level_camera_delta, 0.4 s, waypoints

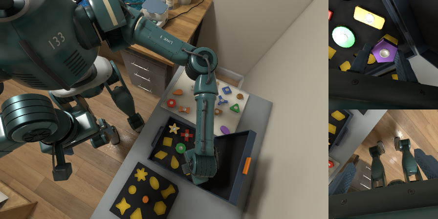R -206 438 76, 0 100 0, -88 0 -47, 110. L 116 666 13, -1 100 0, 29 1 -96, 45. Base. Camera 731, 1 93 37, 100 -1 0

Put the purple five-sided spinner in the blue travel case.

R500500500 L499508491499496499490 B500500500
